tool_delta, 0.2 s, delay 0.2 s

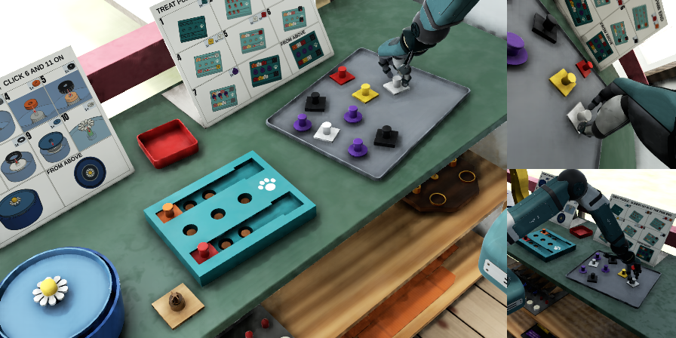R 256 930 1271, 20 97 14, -60 0 80, 19, tips 15 23 124, 15 70 125, 6 44 74. Camera 1785, -6 68 73, 100 9 0

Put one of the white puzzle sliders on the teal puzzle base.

R500500500500500500487t500509500i500491500m500500500
